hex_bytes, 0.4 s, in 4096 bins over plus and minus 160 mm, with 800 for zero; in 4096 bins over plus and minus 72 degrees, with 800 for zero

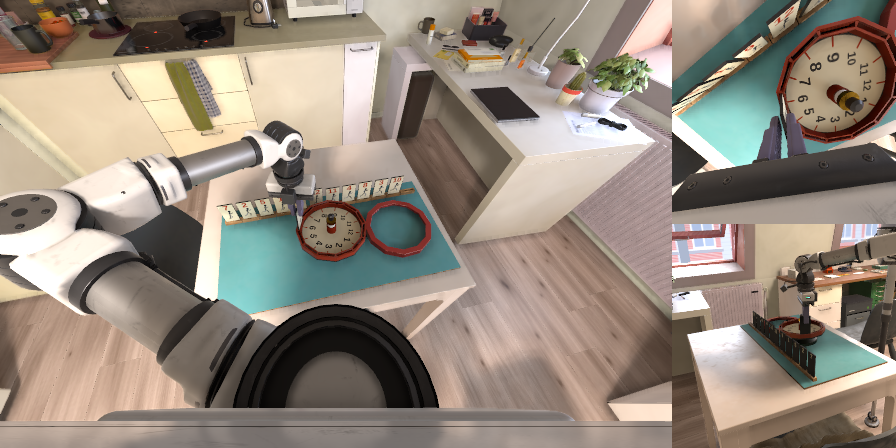R -108 532 429, 1 100 0, 99 -1 -11, 9. Base. Head 0 54. Camera 1421, 0 81 59, 100 0 0

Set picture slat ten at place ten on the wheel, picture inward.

7FF7FC68C7FE7FE806A3F800800800800800
